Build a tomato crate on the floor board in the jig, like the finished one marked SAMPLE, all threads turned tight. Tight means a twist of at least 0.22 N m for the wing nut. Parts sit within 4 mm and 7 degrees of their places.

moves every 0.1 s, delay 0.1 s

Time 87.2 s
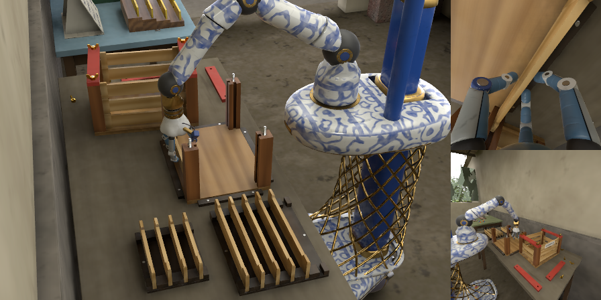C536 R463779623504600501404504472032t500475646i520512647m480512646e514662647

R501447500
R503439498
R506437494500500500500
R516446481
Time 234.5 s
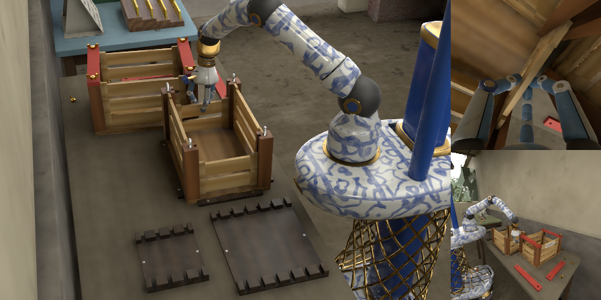C536 R481767671489599488471508595014t500482647i509509644m490509644e527661622

Rt500498500i507501502
Rm496501501
Ri502501501
hold
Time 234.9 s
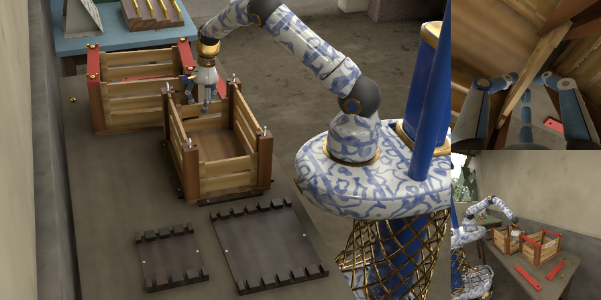C536 R481767671489599488471508595029t500477646i519511646m481511646e527661622

R500500500
hold
R500498500t500497500i504502500m497502500
R500491500t500491500i508504500m492504500
R500482499t500486500i512507500m488507500
R498469496498501498500t500486500i513507500m487507500
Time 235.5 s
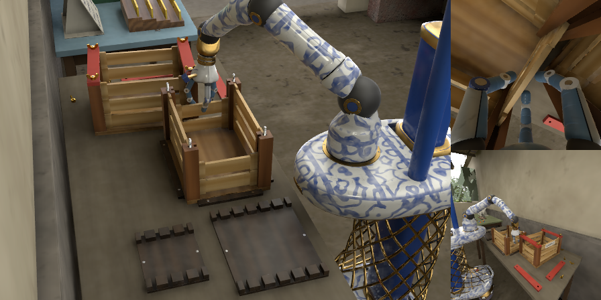C536 R481764671488599488471508595041t500471647i524514646m476514646e527660621

R495459493495503495500
R491452489493504492500
R490450486491505490500
R490453486490506491500
